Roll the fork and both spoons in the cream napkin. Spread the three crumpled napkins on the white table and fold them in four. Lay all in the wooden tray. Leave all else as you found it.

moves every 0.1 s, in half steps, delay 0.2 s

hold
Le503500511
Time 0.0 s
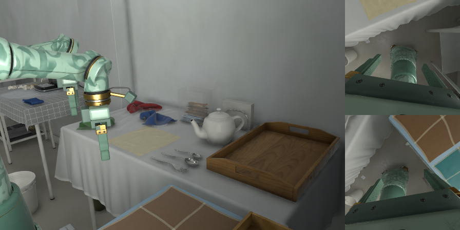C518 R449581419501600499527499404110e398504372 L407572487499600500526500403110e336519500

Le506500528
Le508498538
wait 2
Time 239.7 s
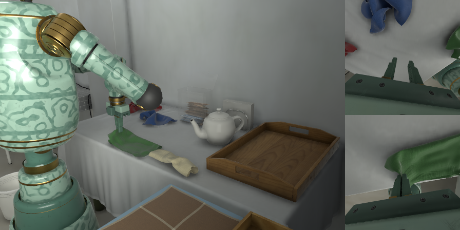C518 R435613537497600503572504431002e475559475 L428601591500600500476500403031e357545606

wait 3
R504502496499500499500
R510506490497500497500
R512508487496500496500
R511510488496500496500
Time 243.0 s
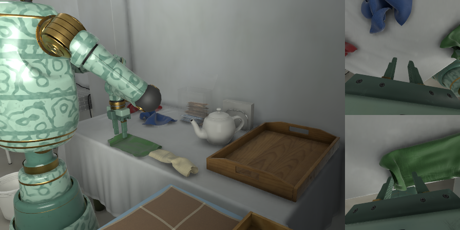C518 R435617535500600500572500431051e474560475 L428601591500600500476500403031e357545606

R493500504
hold
hold
hold
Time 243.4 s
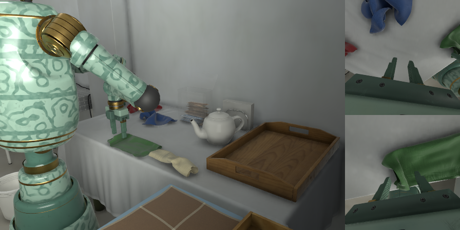C518 R434618537500600500572500431064e473561477 L428601591500600500476500403031e357545606

R499504501500500500497
R500508503
R502514504
R500518506500500500496
R500520506
R500520506501500499497
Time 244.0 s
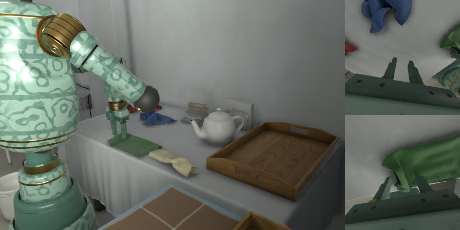C518 R434620537500600500572500431061e472562477 L428601591500600500476500403031e357545606

R500516506
R500512503
hold
hold
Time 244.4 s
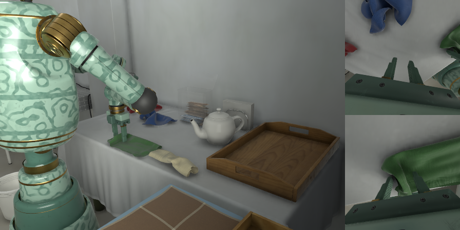C518 R434624539500600500572500431054e470563477 L428601591500600500476500403031e357545606

hold
R500500500500500500491
hold
hold
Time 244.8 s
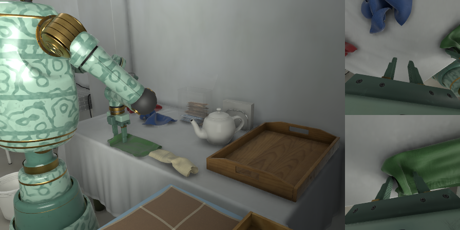C518 R434625539500600500572500431054e470563477 L428601591500600500476500403031e357545606

hold
R501498499500500500491
hold
hold
hold
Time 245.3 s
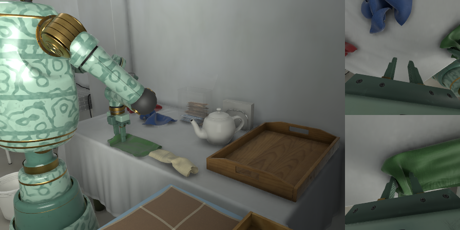C518 R434625539500600500572500431036e470563477 L428601591500600500476500403031e357545606

R499500499500500500491
hold
hold
hold
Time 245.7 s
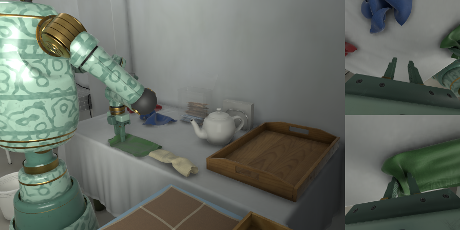C518 R434625539500600500572500431027e470563477 L428601591500600500476500403031e357545606

R500498500500500500491
hold
hold
hold
R500500500500500500491
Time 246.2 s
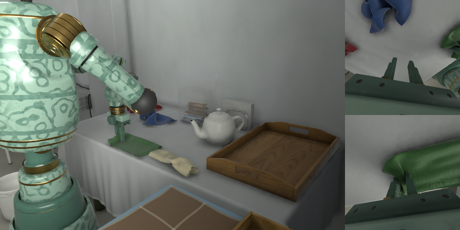C518 R434625539500600500572500431018e470563477 L428601591500600500476500403031e357545606

hold
hold
hold
R499500499500500500495
hold
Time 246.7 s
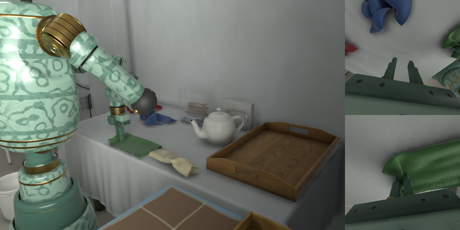C518 R434625539500600500572500431007e470563477 L428601591500600500476500403031e357545606

hold
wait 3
R501494499
R504486496501500501500
R506476494
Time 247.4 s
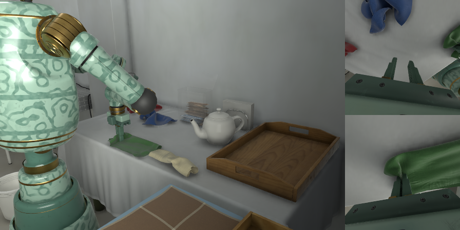C518 R434625539500600500572500431002e470563477 L428601591500600500476500403031e357545606

R506470494503500503500
R507466493503500503500
R510466490502500504500
R514466486503500506500
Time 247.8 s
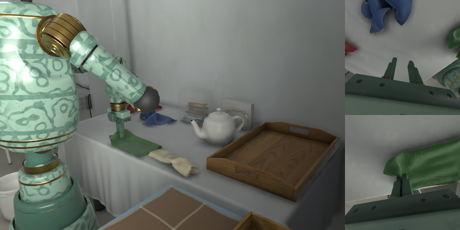C518 R436619538499600502572502431002e473562475 L428601591500600500476500403031e357545606

R521466481506500506500
R525468477506500506500
R526472473506500506500
R526480473507500507500
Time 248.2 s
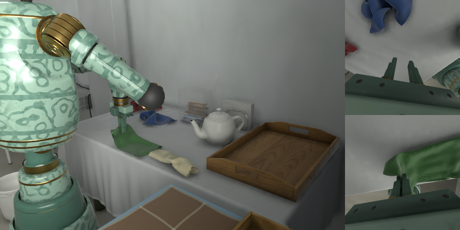C518 R439612534495600505572507431002e477558470 L428601591500600500476500403031e357545606

R528486471507500510500
R529488472507500510500
R529490472509500508500
R522494477506500506500
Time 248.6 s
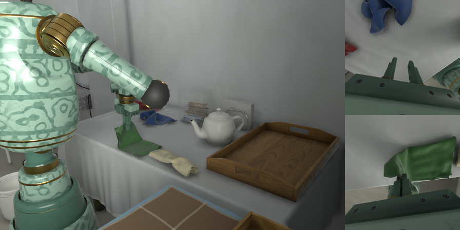C518 R445608528489599510571515432002e482554460 L428601591500600500476500403031e357545606

R515496484504500504500
R507498493
hold
hold
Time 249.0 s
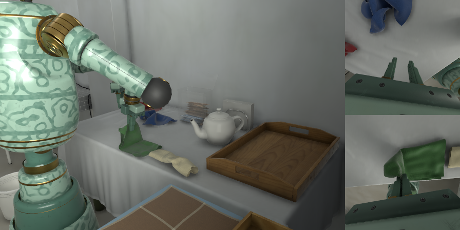C518 R449607524485598515571521433002e483550450 L428601591500600500476500403031e357545606

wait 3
R504500493501500501500
R512504487504500504500
R519508480506500506500
R525510474507500507500
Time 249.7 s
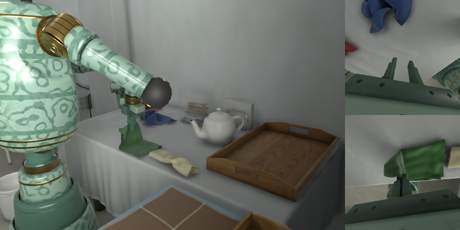C518 R450607524485598515571521433002e483550448 L428601591500600500476500403031e357545606

R529510472509502508500
R529514472507502510500
R526520475507500510500
R524522478509500508500
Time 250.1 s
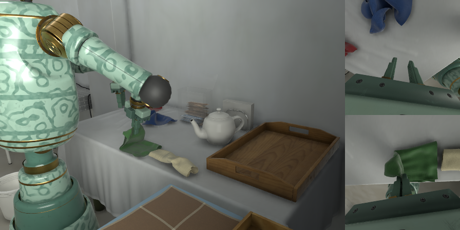C518 R455609519480596520569528434002e483546439 L428601591500600500476500403031e357545606

R521526478507500507500
R518528481504500504500
R514528486503500503500
R510528490
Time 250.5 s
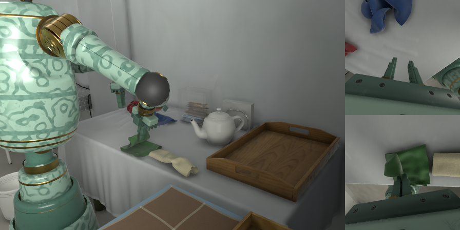C518 R460614514474593525567536435002e482543431 L428601591500600500476500403031e357545606

R504524493
R504516496
R503508497
hold
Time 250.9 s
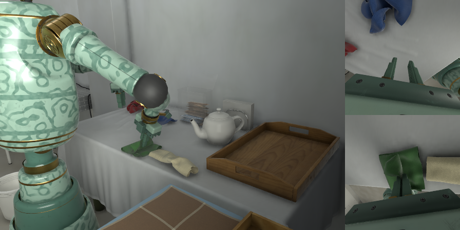C518 R462620512472593526567538436002e481544430 L428601591500600500476500403031e357545606

hold
hold
hold
R499500499494500494510
R499500499490500487516
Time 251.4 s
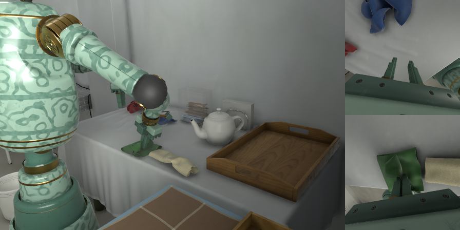C518 R463621511473593526567538436002e481544430 L428601591500600500476500403031e357545606

R499500501485500483500
R499500501481500482516
R496500502478500479500
R496498502477500475516
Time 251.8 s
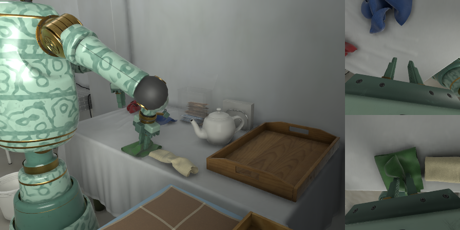C518 R463621511481597518570526433032e481546432 L428601591500600500476500403031e357545606

R494498506475500474500
R493498507477500475516
R494498506480500481500
R494498503486500486500
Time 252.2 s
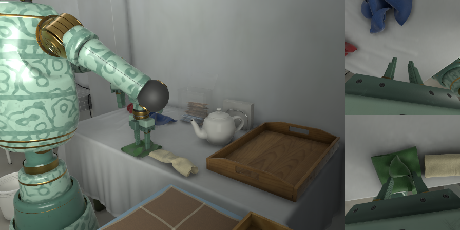C518 R462621512499600501572502431064e481550442 L428601591500600500476500403031e357545606

hold
hold
R500500500500498500500
hold
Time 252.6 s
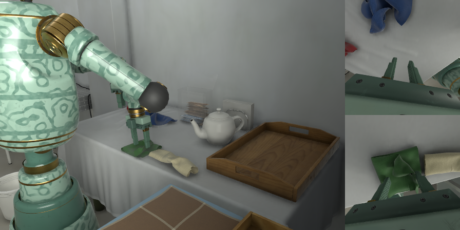C518 R461621513507599493571490431066e481553450 L428601591500600500476500403031e357545606

hold
R503498503497500497500
R507498507496500496504
R512498511494500494500
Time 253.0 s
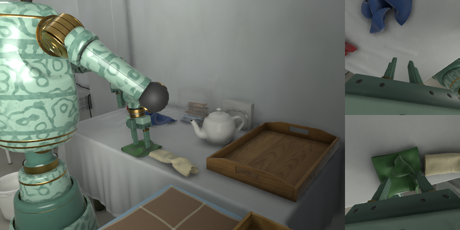C518 R461621513507599493572490431066e481553450 L428601591500600500476500403031e357545606

R517498511494500492500
R516498510494500492500
R514498505493500493497
R513498498493500493508
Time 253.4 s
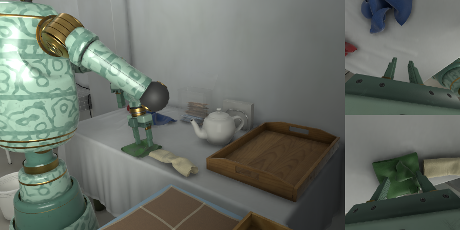C518 R464621515512599489571483432070e481554454 L428601591500600500476500403031e357545606

R513500490493500493497
R515500484494500494500
R518498481496500493497
R519498480497500494500
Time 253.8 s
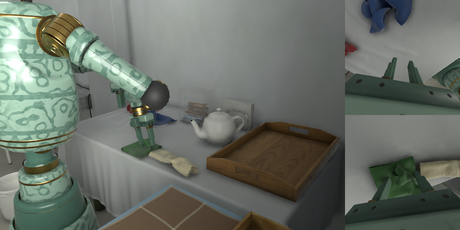C518 R467621514517597483570476433064e481554457 L428601591500600500476500403031e357545606

R519500480497500497500
R521500478
R521500478
R522500477
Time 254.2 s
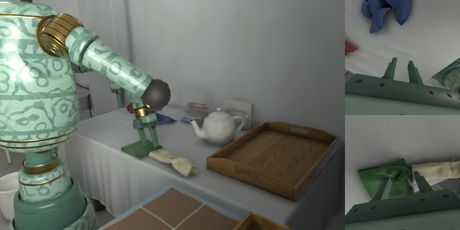C518 R471621510520596481570473434061e482552454 L428601591500600500476500403031e357545606

R522500477500500500496
R519500477
R517500480
R512500484
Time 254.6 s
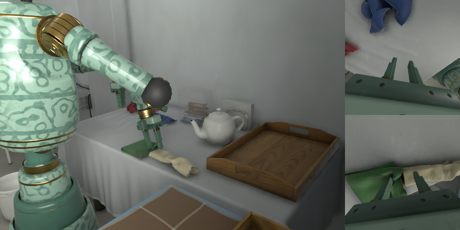C518 R476621505520596481570473434057e483550449 L428601591500600500476500403031e357545606

R508500489
hold
R501498499
hold
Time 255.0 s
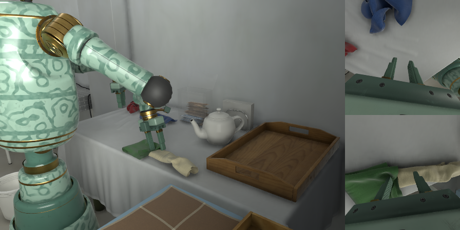C518 R479621502520596481570473434057e484548446 L428601591500600500476500403031e357545606

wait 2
R497500500
R489498506
R479498510
R472496512
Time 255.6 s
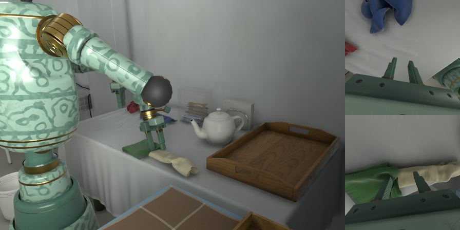C518 R478621502520596481570473434057e484548445 L428601591500600500476500403031e357545606

R470496508
R472498498
R474500486
R473502479
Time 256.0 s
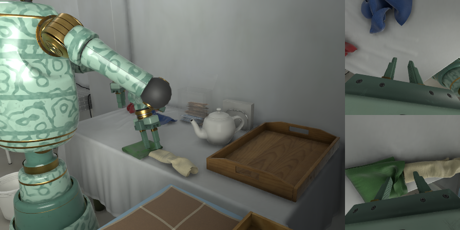C518 R473620504520596481570473434057e483550448 L428601591500600500476500403031e357545606

R473502477
R474502478
R481500482
R493500485
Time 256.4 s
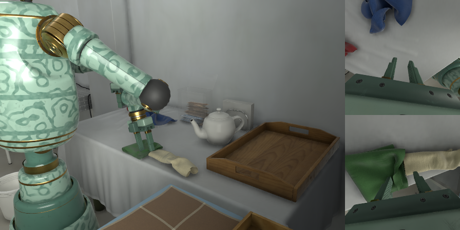C518 R467621500520596481570473434057e482551446 L428601591500600500476500403031e357545606

R503502486
R510502484
R514500483
R514500483
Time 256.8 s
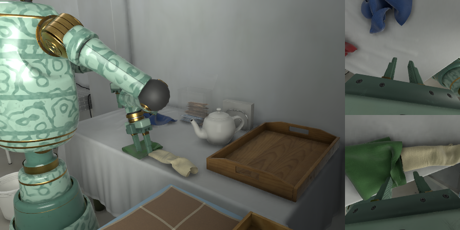C518 R466621497520596481570473434057e482550444 L428601591500600500476500403031e357545606

R515500484
R512502487
R511504488
R505504491
